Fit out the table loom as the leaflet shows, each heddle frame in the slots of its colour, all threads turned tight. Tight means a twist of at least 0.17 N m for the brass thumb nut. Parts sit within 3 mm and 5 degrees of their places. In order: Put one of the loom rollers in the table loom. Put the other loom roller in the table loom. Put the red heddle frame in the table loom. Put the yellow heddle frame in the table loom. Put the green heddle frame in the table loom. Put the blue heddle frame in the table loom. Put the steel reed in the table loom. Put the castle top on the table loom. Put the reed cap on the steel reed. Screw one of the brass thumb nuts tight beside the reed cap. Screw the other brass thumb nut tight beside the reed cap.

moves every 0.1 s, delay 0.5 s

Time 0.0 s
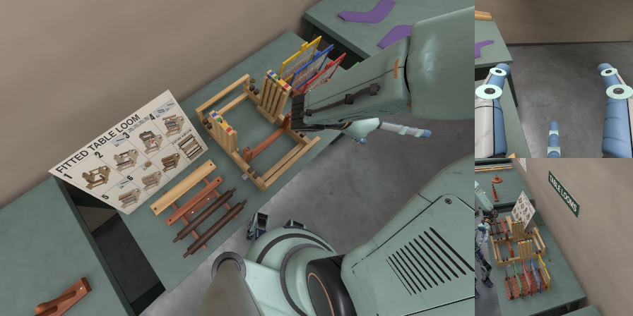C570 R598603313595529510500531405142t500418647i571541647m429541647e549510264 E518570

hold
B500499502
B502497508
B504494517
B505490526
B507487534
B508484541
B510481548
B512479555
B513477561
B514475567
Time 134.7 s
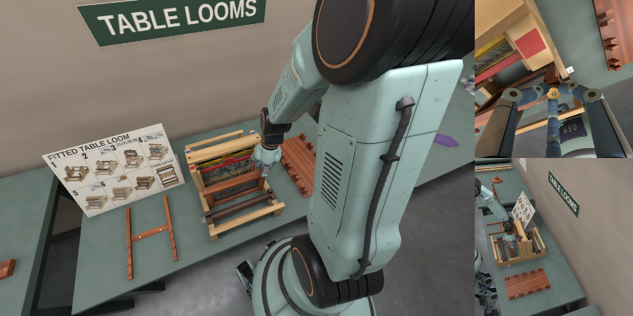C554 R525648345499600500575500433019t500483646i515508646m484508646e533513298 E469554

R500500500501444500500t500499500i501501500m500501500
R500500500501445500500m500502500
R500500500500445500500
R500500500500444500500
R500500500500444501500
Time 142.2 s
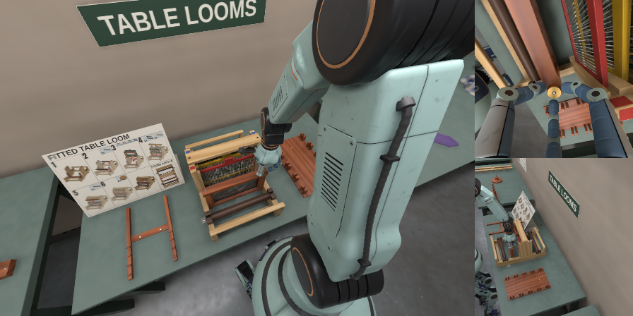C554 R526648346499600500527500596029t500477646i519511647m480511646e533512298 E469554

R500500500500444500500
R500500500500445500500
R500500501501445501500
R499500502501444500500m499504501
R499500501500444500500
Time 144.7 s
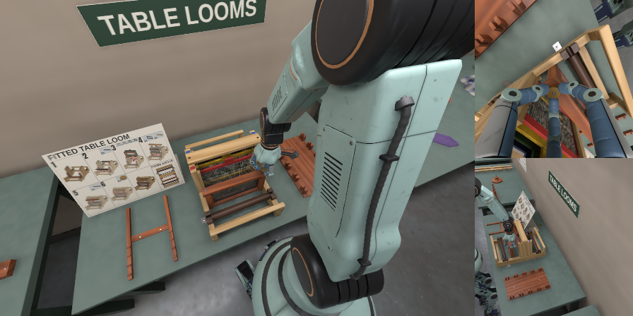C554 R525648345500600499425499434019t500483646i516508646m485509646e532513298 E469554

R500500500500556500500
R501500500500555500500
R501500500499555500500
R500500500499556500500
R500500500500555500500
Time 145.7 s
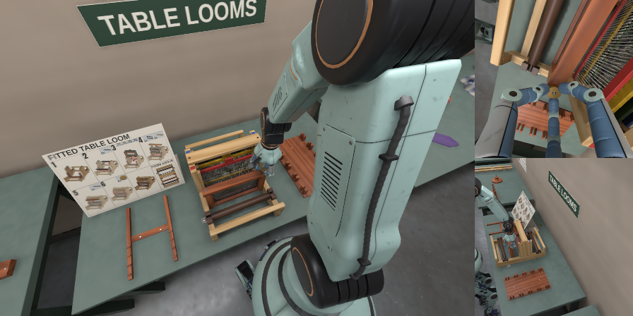C554 R526648345499600499490501600018t500483646i516508646m485508646e533513299 E469554

R500500500499556500500
R500500500499556500500
R500500500500555499500
R500500500500555499500
R500500500500556500500
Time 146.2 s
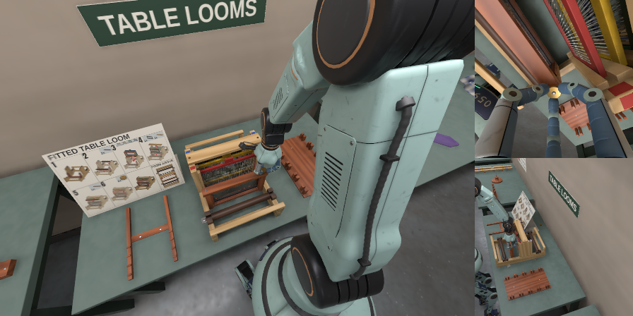C554 R526648345499600500575501567018t500483646i516508646m485508646e533512298 E469554

R500500500500556500500t500505498i491497496m509496496
R500500500500555500500t500502500i497499499m503499499
R500500500499548500500t500499500i501501500m499500500
R500500500500509500500t500497500i503502500m497501500
R500500500500468500500t500497500
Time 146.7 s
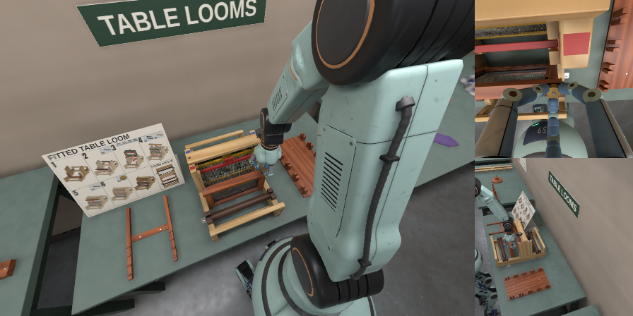C554 R525648346500600500595500469018t500483646i515508647m484508646e533512298 E469554

R500500500500449500500
R500500500500444500500t500499500i502501500m499501500
R500500500501443500500t500499500i502501500m499502500
R500500500501444500500t500499500
R500500500500445500500t500499500
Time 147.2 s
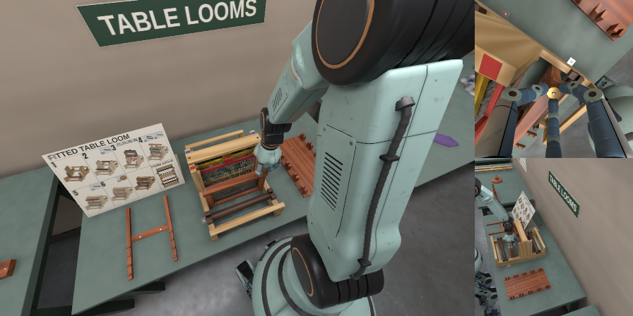C554 R526648346500600500548500412022t500481646i516509647m482509647e533512298 E469554

R500499500500445500500
R501499500500444501500
R501500500500444501500
R500500500500444500500t500499501
R499500502500444500500
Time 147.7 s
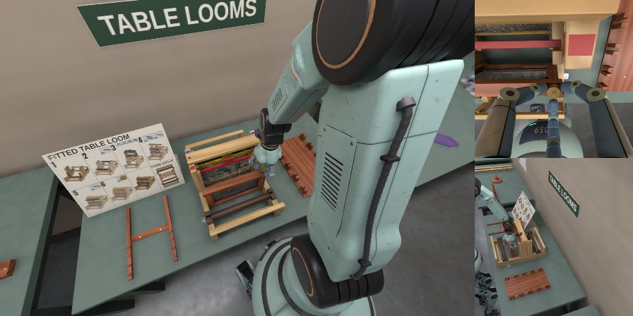C554 R525648346500600500600500494027t500479646i519511647m481510647e533512298 E469554

R499500501500444500500
R500500500500444500500
R500500499501444500500
R500500500500444500500
R500500500500445500500
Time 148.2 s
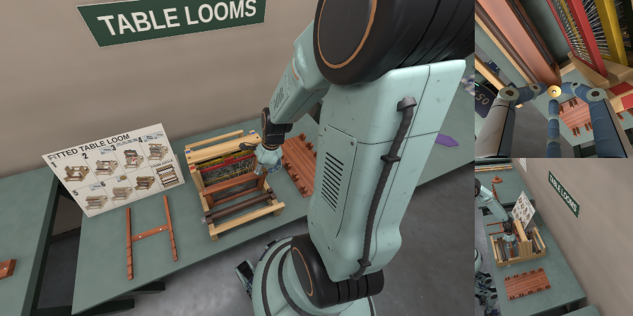C554 R526648345499600500556501583028t500478646i519511647m480511647e533512298 E469554

R500500500500445500500
R500500500500444500500
R500499500500444500500
R500500500500444501500m500501500
R499500502500444500500
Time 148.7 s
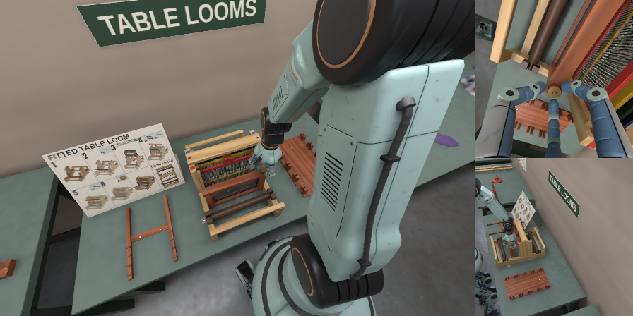C554 R526648345500600499456501590029t500477647i520511647m480511647e533512298 E469554

R499500501500444500500
R500500500501444500500
R500500499501444500500
R500500499500445500500t500506500i495498500m505497500
R500499500500444500500
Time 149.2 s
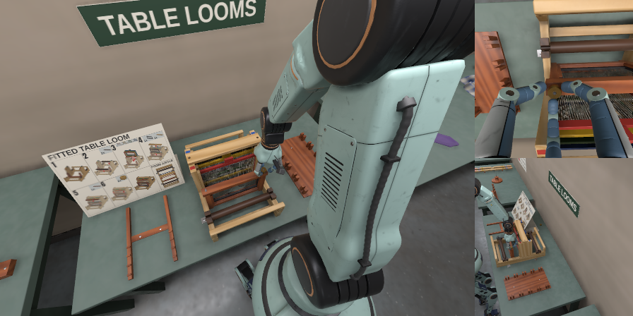C554 R526648345500600499400500507029t500477647i520511647m481510647e533512298 E469554

R500499501500447500500t500506500i495498500
R500500500500468500500t500501500i495497500m505497500
R500500500500489500500t500502499i498498499m503499499
Rt500506498i495496497m507498497
Rt500508496i493495495m509497495
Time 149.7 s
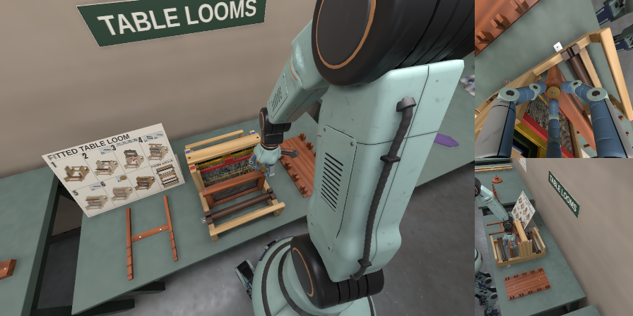C554 R525648345500600500443500418028t500478647i519511647m481511647e532512298 E469554

R500501500500504500500t500506497i494496496
R501501499500522500500
R501501499500542500500i495498498m507498497
R500502500500553500500t500503499i495498498m506497498
R500502500500555500500t500503499i494498498m506496497
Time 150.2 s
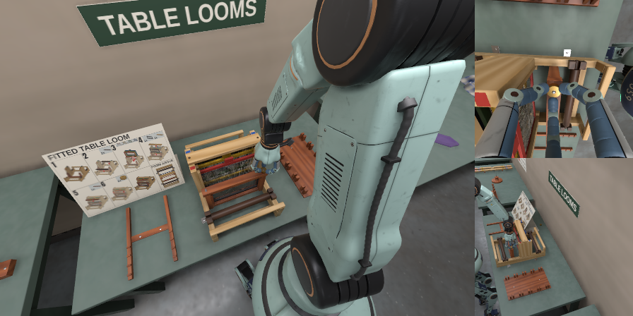C554 R525647346500600500490500400018t500483647i515509647m484508647e532512298 E469554

R500502500499555500500t500503499i492497497m507495497
R500502500499555500500t500504498i491497496m508495496
R500502500500555500500
R500502500500555500500
R501502500499555500500
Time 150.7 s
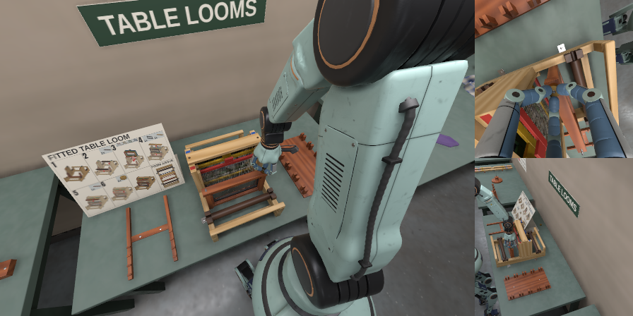C554 R526647346500600500442500418011t500488644i513506645m488508645e533512298 E469554

R501502500499555500500
R500502500499554500500
R500502500500554500500
R500502500500555499500
R500502500499555500500
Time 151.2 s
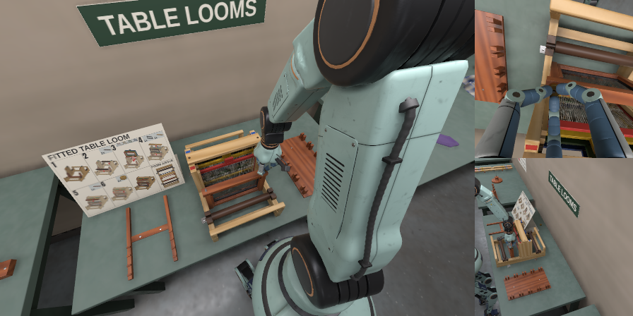C554 R525647346500600500400500506010t500489644i513505645m488508645e533512298 E469554

R501502500499555500500
R501502500499554500500
R500502500500554500500
R500503500500551500500
R500503500500533500500
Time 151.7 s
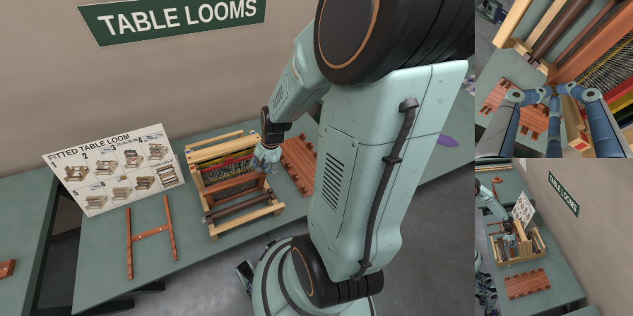C554 R525647346499600500461500592010t500488644i513505645m488508645e533512298 E469554

hold
hold
hold
Rt500510495i482496491m512487491
Rt500518490i473491483m521482483
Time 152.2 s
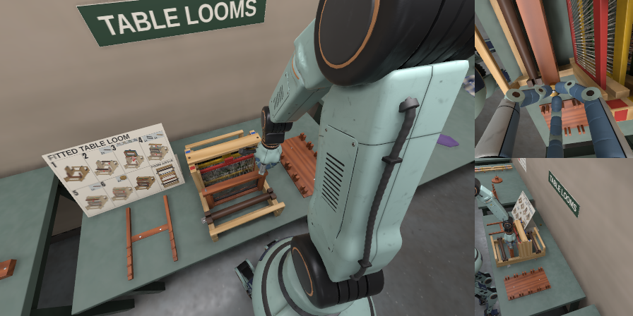C554 R526647346499600500546501589011t500488644i515502645m491511645e533512298 E469554

Rt500519489i472490481m522481481
Ri471490481
Rt500519488
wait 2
R499506500
R500509500499504499500
R500509500499519499500
R500509500499535500500
R500509500500543500500
R499509500499544499500
R499509500499545499500
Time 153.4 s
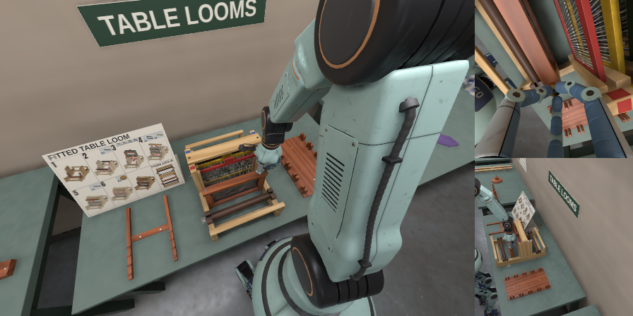C554 R526647346499600500556501583011t500489644i515502645m492512645e533512298 E469554

R500509500499542500500
R500509501500527500500
hold
R500509501
hold
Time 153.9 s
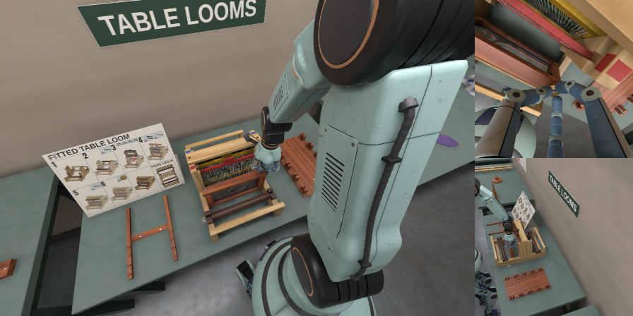C554 R526647346499600500595501532011t500488644i515502645m491511645e533512298 E469554

R500509501499503500500
R500509501499514500500
R500509501499523500500
R500509501499518500500
hold
R501509502499503499500
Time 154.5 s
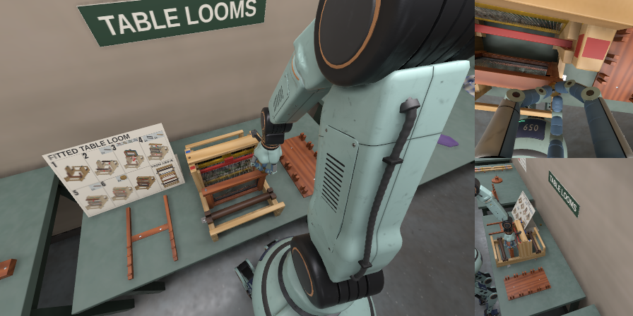C554 R526647346499600501600501501011t500488644i515502645m492512645e533512298 E469554

hold
hold
R501504502i471490481m521480482
R501500502t500512493i477494486m515484487
R501499502t500500499i490501496m501492497
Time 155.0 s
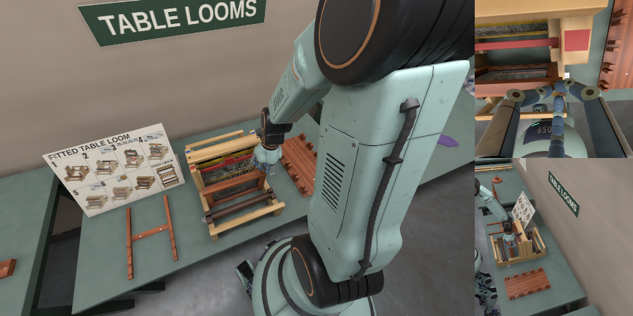C554 R525647346499600501598501479012t500489644i517500645m494513644e533512298 E469554

Rt500492502i501508501m490499502
Rt500490503i503509502m488500502
Rt500490503i505511503m488499502
R499498500t500495501i503506501m493499501
R500489500t500499500i501503500m498498500
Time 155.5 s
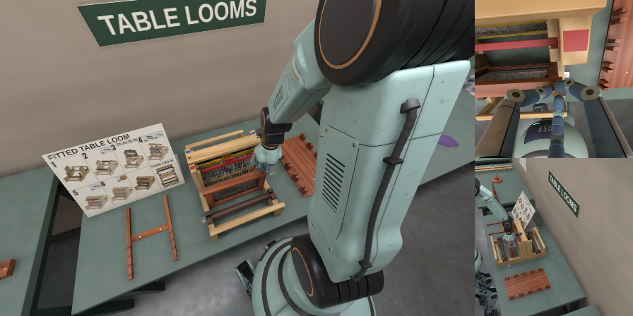C554 R526647345499600500598501479012t500488644i517500645m494513644e533512297 E469554

R500478500t500499500i502501500m498500500
R500468499m499501500
R500462499t500496500i503502500m497502500
R500463499t500497500
R500465500t500496500i503502500m497502500
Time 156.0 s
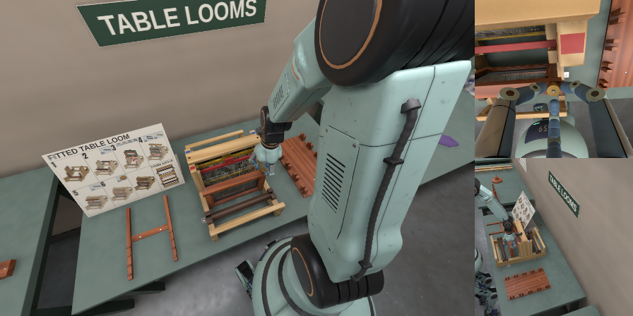C554 R526646346500600500598500478028t500478647i519511647m481511647e533512297 E469554

R500473500t500498500
R500480501
R500490500
hold
hold
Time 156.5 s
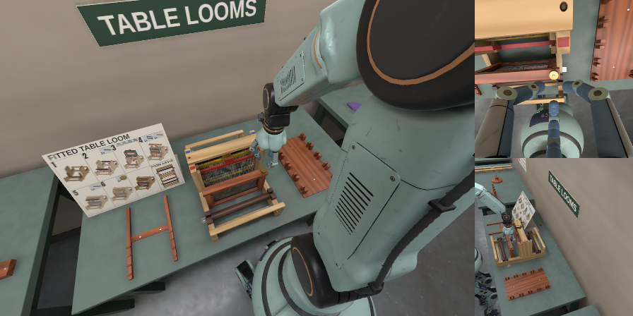C554 R526628345500600500597500478034t500475647i521512646m478512646e536507283 E469554

hold
hold
hold
B500502499
B501505499
B503509498
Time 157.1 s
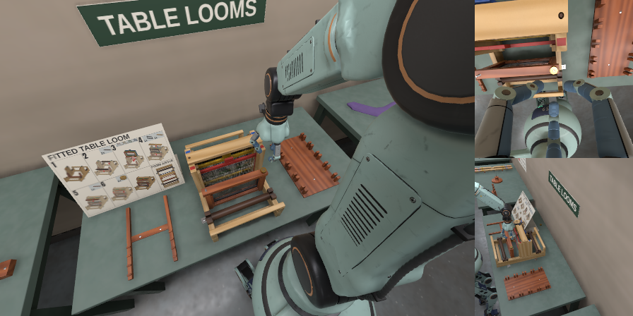C554 R526621345500600500597500478038t500473647i523513647m477513647e537506277 E469554

B504513496
B505517495
B506521495
B507523494
R499500500 B507526493
B508529492
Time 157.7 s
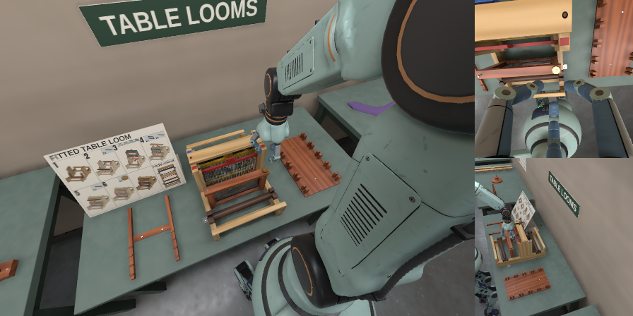C554 R525621345500600500597500478038t500473647i523513647m477513647e537506277 E469554

B509531491
B510533491
B511535490
B511536490
B511538490
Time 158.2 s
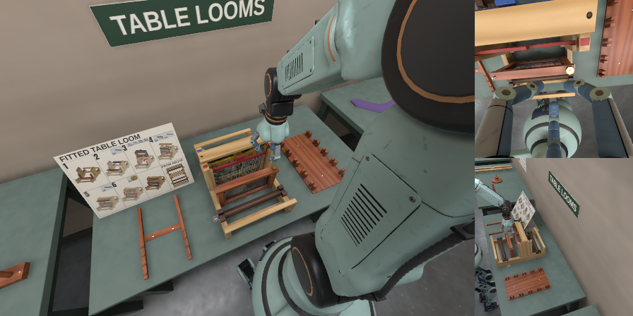C554 R525621345500600500597500478038t500473647i523513647m477513647e538506277 E469554

B511539490
B511539489
B511538489
B511538489
B511537490
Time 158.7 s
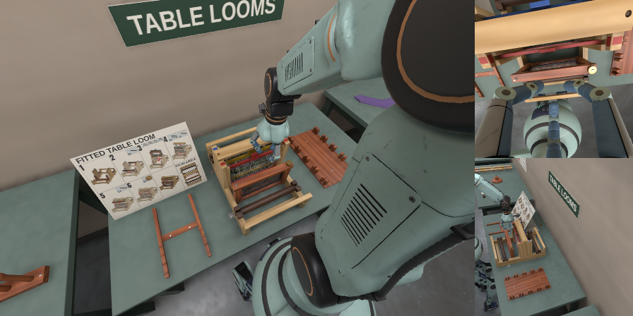C554 R526621345500600500597500478038t500473647i523513647m477513647e539506277 E469554

B511535490
B510533491
B509532492
B509530492
B508527492
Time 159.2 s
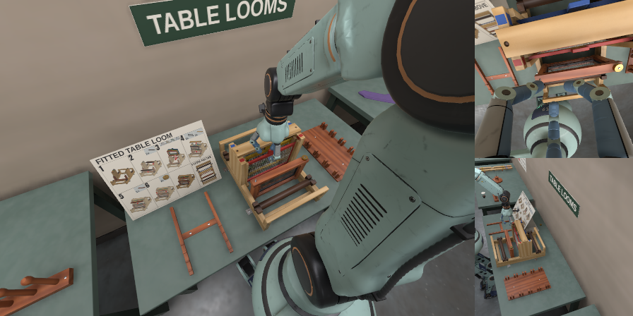C554 R526621345500600500597500478038t500473647i523513647m477513647e539506277 E469554

B507524493
B506521494
B505518495
B504515496
B503511497
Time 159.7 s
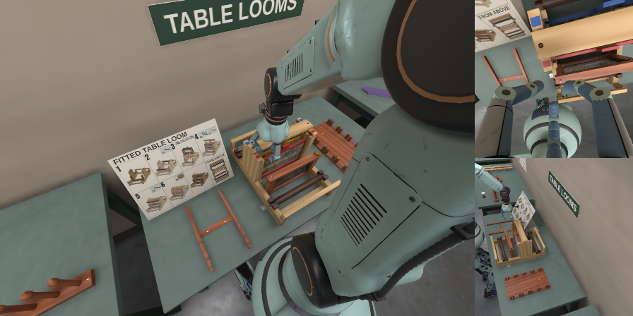C554 R526621346500600500597500478038t500473647i523513647m477513647e538506277 E469554

B502507498
hold
hold
hold
hold
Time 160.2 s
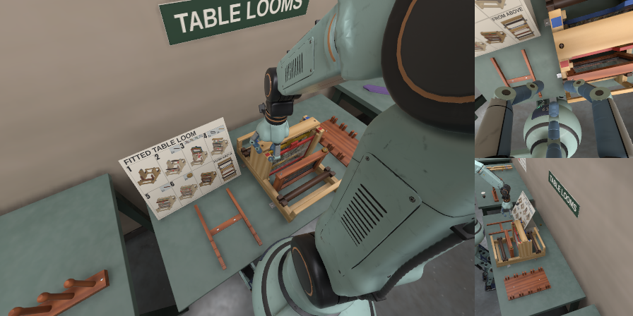C554 R526621345500600500597500478038t500473647i523513647m477513647e538506277 E469554

hold
R490499508500494500500
R480498517500487500500
R474498522500484500500
R472497523500482500500
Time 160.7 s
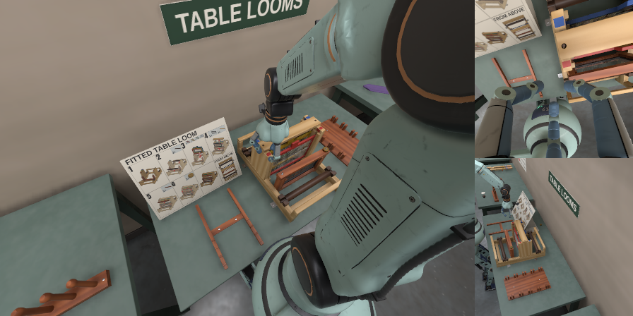C554 R526621345500600500597500478038t500473647i523513647m477513647e537506277 E469554

R472497524500482500500
R471497524501482501500
R471497525501481501500
R471497524500481500500
R471497524500481500500
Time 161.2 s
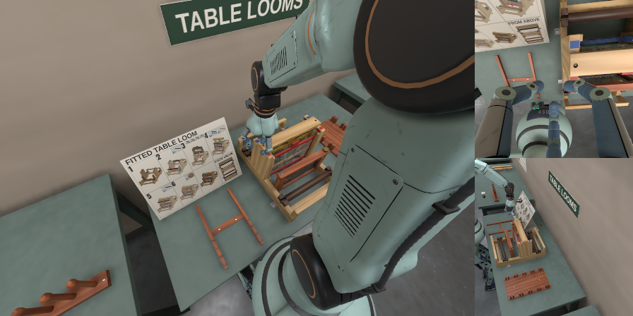C554 R517620353500600500600500496038t500473647i523513647m477514647e535507282 E469554

R472497524500482501500
R472497524501482501500
R472497524501482501500
R471497524500482500500
R471497524500482500500
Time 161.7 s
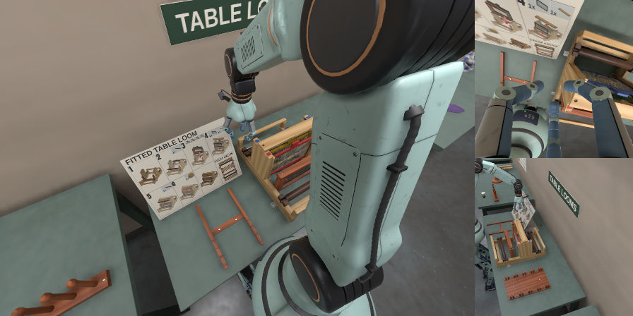C554 R501618366501600500595499531038t500473647i523513647m477514647e529511294 E469554

R471498525501481501500
R471498525501481501500
R471497524500482500500
R471497524500482500500
R472498524501482501500
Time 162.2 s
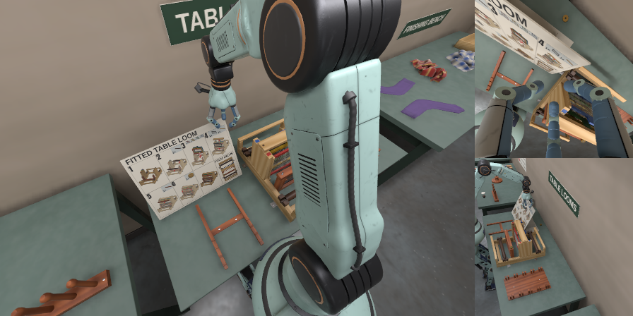C554 R485616379500600500579500562038t500473647i523513647m477514647e521519306 E469554

R473500523501482501500
R473505523500481500500
R473512522500481500500
R476525520501483501500
R481537516501485501500
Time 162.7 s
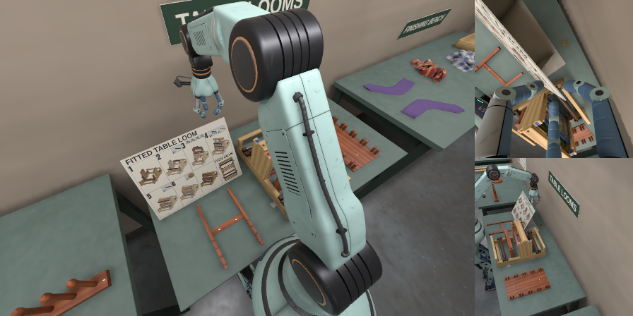C554 R470615392500600500553500585038t500473647i523513647m477514647e512530318 E469554

R489547509500488500500
R496553503500492500500
R499555500501494501500
R500554500501495501500
R501554499501495500500
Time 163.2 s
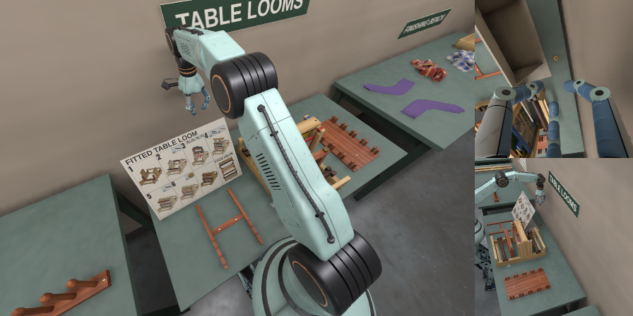C554 R455625404500600500518500598038t500473647i523513647m477514647e501553331 E469554

R501554499500495500500
R500552499500495500500
R500547500500496500500
R500537499501497501500
R501525500501498501500
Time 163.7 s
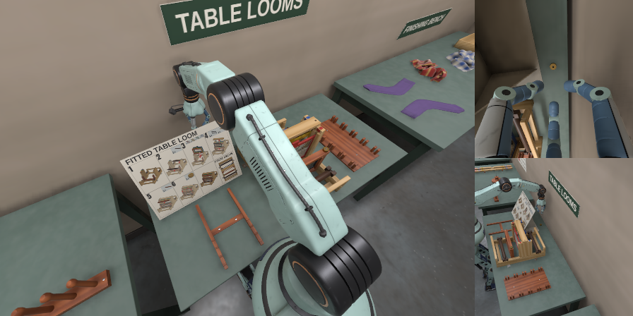C554 R454651405500600500507500600038t500473647i523513647m477514647e499562335 E469554

R501512500500499500500
hold
hold
hold
R500509500
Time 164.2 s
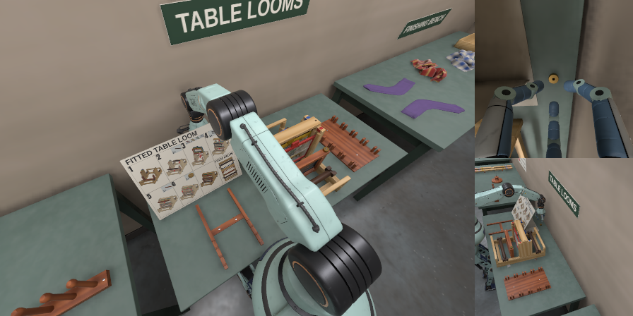C554 R454676405499600500499500600038t500473647i523513647m477514647e496574338 E469554

R501518501t500502500i499499500m501499500
R501524501t500501500
R501524501
R501520501t500501500
R500515500m501500500
R500507500
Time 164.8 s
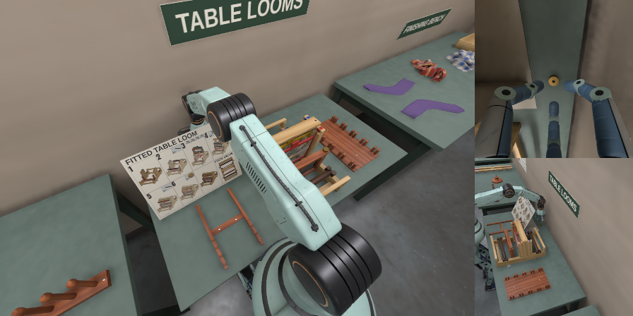C554 R454679405500600500499500600038t500473647i523513647m477514647e496577339 E469554

R500503500
R500501500
hold
hold
R500500500i499500500
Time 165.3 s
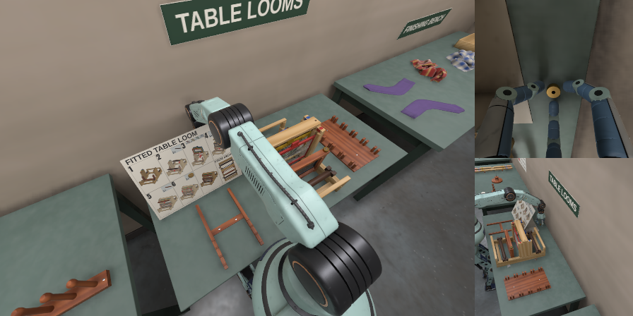C554 R454690405500600500499500600035t500475647i522513647m478513646e495586340 E469554

R500499500t500505500i495498500m504498500
hold
R500499500t500505500i496497500m504497500
Rt500505500i496497500m504497500
Rt500505500i496497500m504498500
Rt500505500i495497500m504498500
Rt500502499i498499499m502499499
Rt500505498i494497497m506496497
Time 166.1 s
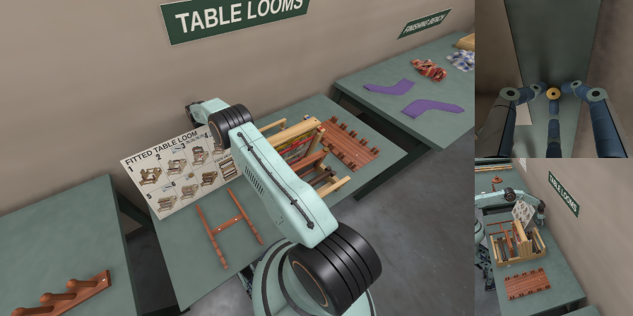C554 R454690405500600500499500600026t500479647i518511647m481511646e495586340 E469554

Rt500505497i494496496m507495496
Rt500504498i495497497m505496497
hold
hold
R500486500500499500500i496498498
R500471500500497500500
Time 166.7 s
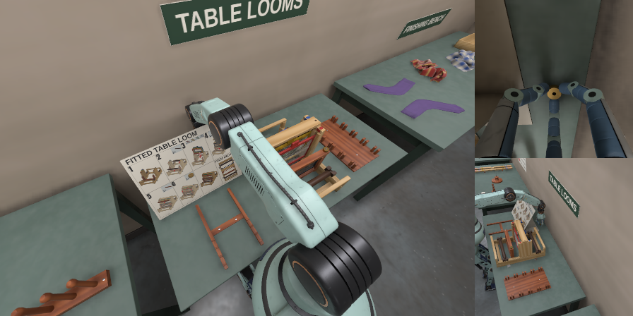C554 R454690405500600500499500600020t500483647i515509647m484510647e495586340 E469554

R500458500500492500500
R500451500500488500500
R500447501500487500500
R500445501500486500500t500505498i495498498
R500446501500485500500
